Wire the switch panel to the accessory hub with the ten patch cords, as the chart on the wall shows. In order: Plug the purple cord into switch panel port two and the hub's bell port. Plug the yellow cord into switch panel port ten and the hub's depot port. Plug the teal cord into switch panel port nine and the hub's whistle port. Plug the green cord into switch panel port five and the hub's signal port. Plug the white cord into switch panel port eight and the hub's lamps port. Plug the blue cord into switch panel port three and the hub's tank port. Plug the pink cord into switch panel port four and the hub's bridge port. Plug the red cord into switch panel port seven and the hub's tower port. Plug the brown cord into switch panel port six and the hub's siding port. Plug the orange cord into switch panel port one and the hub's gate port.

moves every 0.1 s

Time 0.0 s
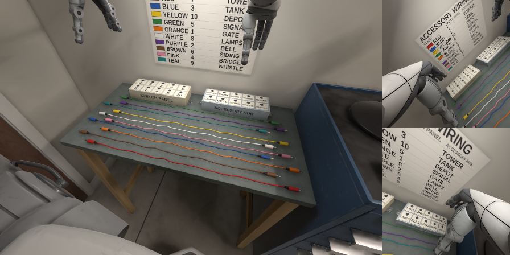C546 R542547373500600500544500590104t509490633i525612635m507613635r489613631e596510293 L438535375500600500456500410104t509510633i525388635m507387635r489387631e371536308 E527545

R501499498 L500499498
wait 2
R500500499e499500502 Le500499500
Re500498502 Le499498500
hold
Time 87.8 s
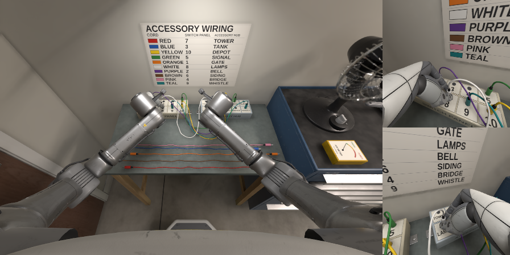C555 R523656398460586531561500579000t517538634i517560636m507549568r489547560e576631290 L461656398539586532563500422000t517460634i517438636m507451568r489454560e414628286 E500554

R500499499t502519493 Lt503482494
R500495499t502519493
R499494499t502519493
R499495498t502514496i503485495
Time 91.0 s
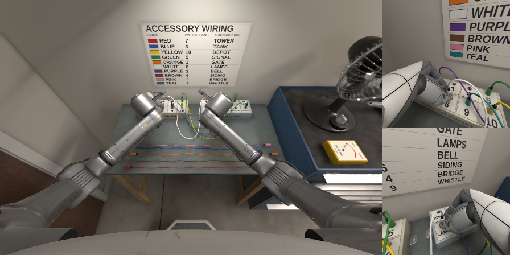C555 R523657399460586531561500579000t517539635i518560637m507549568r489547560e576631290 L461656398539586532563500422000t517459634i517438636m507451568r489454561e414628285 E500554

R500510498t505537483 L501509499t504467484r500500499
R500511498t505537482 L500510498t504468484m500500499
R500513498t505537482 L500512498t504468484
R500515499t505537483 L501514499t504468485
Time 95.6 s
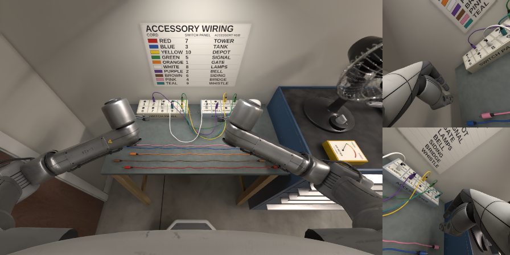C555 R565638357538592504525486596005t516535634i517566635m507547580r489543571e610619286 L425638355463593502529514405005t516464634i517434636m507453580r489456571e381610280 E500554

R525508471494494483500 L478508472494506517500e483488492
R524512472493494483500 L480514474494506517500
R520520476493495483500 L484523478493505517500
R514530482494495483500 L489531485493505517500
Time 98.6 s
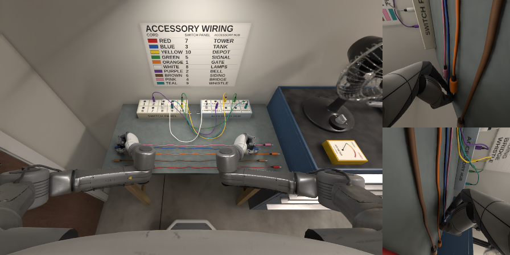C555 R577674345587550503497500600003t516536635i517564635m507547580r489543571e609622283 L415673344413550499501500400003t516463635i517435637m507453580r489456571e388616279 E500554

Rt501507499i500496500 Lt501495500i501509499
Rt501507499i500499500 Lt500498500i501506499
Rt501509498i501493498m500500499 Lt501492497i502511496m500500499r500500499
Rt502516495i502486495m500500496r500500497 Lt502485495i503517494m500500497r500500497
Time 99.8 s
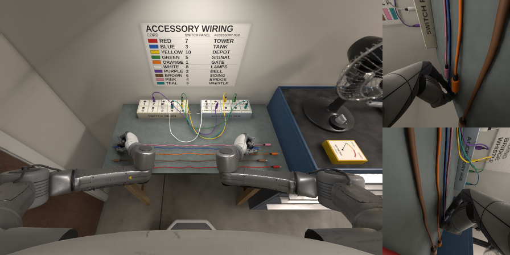C554 R577673345587550503497500600000t517539635i517561636m507548572r489544563e609622283 L415672345413549499501501400000t517460634i520438637m507453572r489455563e388616280 E500554

R498494499t502520493m500500497 L503498498t503483494m500500497r500499498
R497486500501501502500t502517494i503485494m500500497r500501498 L506490498499500497500
R495475500502502505500t501512497i502490497m500501497e504494504 L509478498501498494500
R494466498504504509500t501510497i501492497m500501499r499502499e506493504 L510467499504496491500t503485495i499518493m500499499r500499499
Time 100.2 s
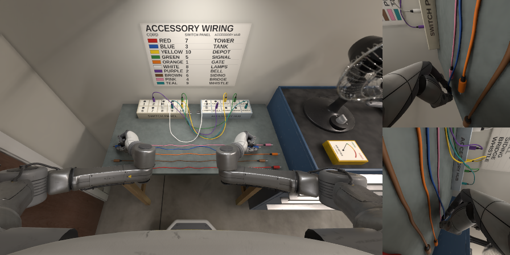C555 R575668344585553502498499600000t517539635i518562636m507548568r489545561e611621283 L417668344415553499502501400000t517461634i522439637m507453569r489454561e387615280 E500554

R494460498506506512500t501511497i501491497 L512461499506494488500t503487496i498517494
R492458499506507514500t501513496i501488496e498507491 L513459499506493485500t504485495i499518493m500498499
R491457500506507515500t501514495i502487495e487520480 L513458499506493485500t504483494i502520492
R491459503506507515500t502516495i503485495e476526479 L515459502506493485500t505481493e506506499
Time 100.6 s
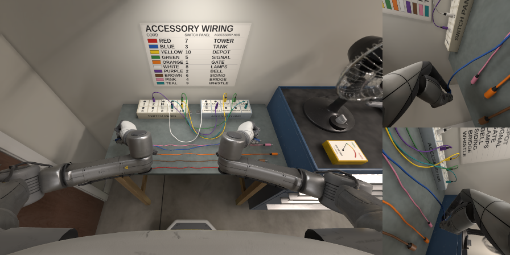C555 R571651344571570500508492599000t517539635i517562636m507549568r488547560e610624279 L423652344429570497513508401000t517461634i517439636m507451568r489453561e385613280 E500554

R490460508507507515500t502518494i503483494e468525487 L517460506507494485500t504482494e523526489
R488467516507507515500t502519493i503482493e462521497 L517466513507493485500t504482493e533532490
R486476524507507515500t502519493e456518504 L517474521507493485500e532520505
R484485532507507514500t502519494e452514507 L518482530507493486500t505482494e526508516
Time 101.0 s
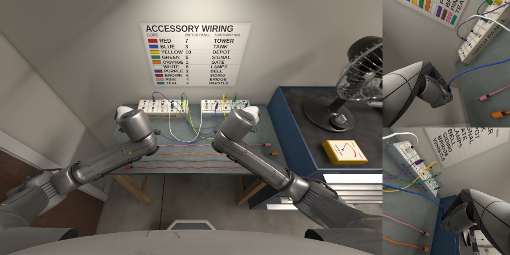C555 R566638350555584500520487597000t517539635i517562636m507549568r488547560e594633277 L430639349446584498524513404000t517461634i518439637m507451568r489453561e396623278 E500554

R483492535507507514500t502519494e454510509 L518490534507493486500t505484495i502517494e523503518
R484495536507507515500t502519493e463504512 L517494535507493485500t505483495i502519493
R484496535508506515500t502519493e473499515 L517495535507494484500t505481493i502519492
R484496535508506515500t502519493e477496517 L518495534508494484500t505481493
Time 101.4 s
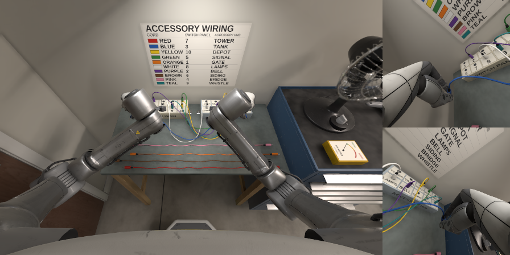C555 R558635367532595504535484592000t517539635i517562636m507549568r488547560e578635281 L439635365468595502539515409000t517461634i517439636m507451568r489453561e406624285 E500554

R484497535508507516500t502519493e479494517 L518495534508494485500t505482493
R484496536508507516500t502519493e480493518 L518496535508494485500t505482494
R484497536508506516500t502519493e490490520 L517496536508493484500t505482494
R484497535508506516500t502519493e501486522 L517497535508493484500t505482494
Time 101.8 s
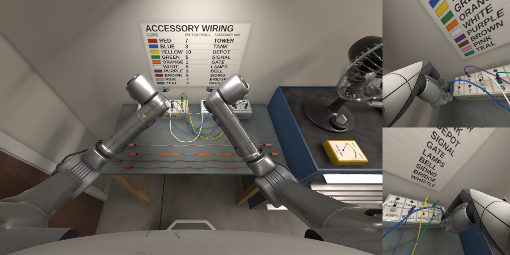C555 R550634381513599510547485587000t517539635i517562636m507549568r488547560e570632289 L447634379487599510549515414000t517461634i517439636m507451568r489453561e415624292 E500554

R484497535508507516500t502519493e507484523 L518496534508494484500t505482494
R485497535507507516500t502519493e508483523 L518497534508494485500t505482494i503519493
R484498535507506516500t502519493e505484521 L517497535508493485500t505481494
R484503534508506516500t502518493e502487516 L516503533508493484500t505481494
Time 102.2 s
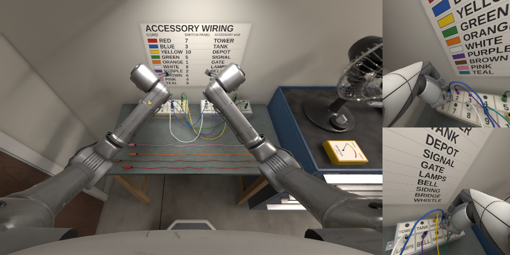C555 R541633399488597521560490580000t517539635i517562636m507549568r488547560e573625299 L455633398512597521562509422000t517461634i517439636m507451568r489453561e424622297 E500554

R486512531508507516500t501518494e501491511 L516512531508494484500t505482494
R490523523507507516500t501519494e499499501 L512522523508494485500t505482493
R494532513507506516500t501519494e504506492 L506532513507493485500t505482493
R497535504506504512500t502519493e508508489 L502535504506495488500t505482493
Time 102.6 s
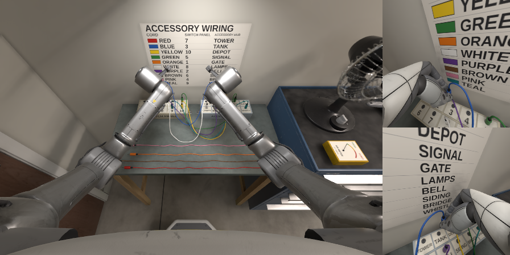C555 R536642409469590532569498573000t517539635i517562636m507549568r488547560e573624299 L461641408531590532571501429000t517460634i517438637m507451568r489453561e430625296 E500554

R500531499504503507500t502519493e505507490 L501531499504497494500t505482494
R501523498t501519493 L500523498502499498500t505482494
R500515499t502516494i503484494m500500499 L500515499t505485495i503518494
R500509499t501512496i502490496 L499508499t505490497i502512496
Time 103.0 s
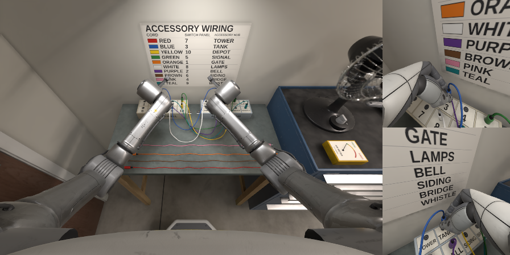C555 R536652410465587535571500571000t517539635i517562636m507549568r488547560e574626296 L461652409535587536572499431000t517461634i517438637m507451568r489453561e431628292 E500554

Rt501510497i501491497 L500503499501500500500t504491498i501511497
Rt501510497m500500501 Lt501491498i502512496m500501501
Rt501510497 Lt501491497
Rt501510497 Lt501490497i502512496
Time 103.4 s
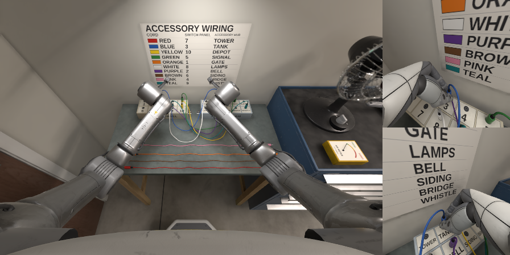C555 R536653410465587535571500571000t517539635i517562636m507549567r488547560e574626296 L461653409535586536572500431001t516462635i517439637m507451568r489453561e432628291 E500554

hold
hold
R501502500 L499499499
R501504500 L499499498
R500505499 L500501498
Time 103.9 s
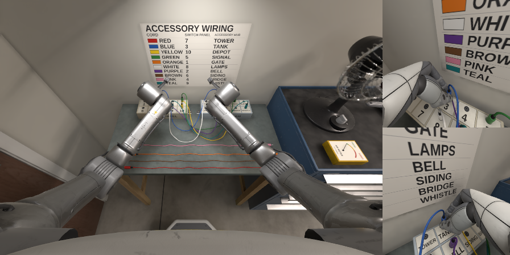C555 R536654410465587535571500571000t517539635i517563636m507549568r488547560e574627296 L461653409535586536572500431001t516462635i517439636m507452569r489453561e431628291 E500554

R500505499 L500504499
R500506499t501511497r500499501 L500506499
R501507499t501513496i502488496 L500507499
R501505499t501515495i502486495
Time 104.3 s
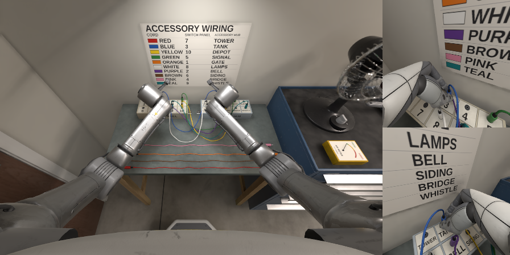C555 R536656411465587536571499571000t517539635i517563636m507549568r488546561e574627295 L461655409535586536572500431001t516462635i517439636m507452569r489453561e432629291 E500554

Rt502516495i503484495r500501499
Rt502518494i503483494 Lt501487497i502513496
Rt502519493i503481493 Lt501488497i502512496
Rt503523492i504478491 Lt502485495i503516494
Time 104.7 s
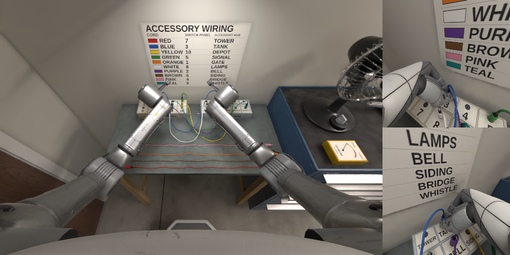C555 R536657411465587536571499571000t517540635i517562636m507549568r488547560e574627296 L461655409535586537572500431001t516462635i517439637m507452569r489453561e432629291 E500554

R500503499t504533485i506468484r500499501 L501501499t503477491i505524490r500500501
R500504498t504534484i504466482 L501503499t504468487i506532485
R501506499t504534484 L501505499t504466484i507535482
R501509499t504534484r500501499 L501507499t504464483i507536481r500500499
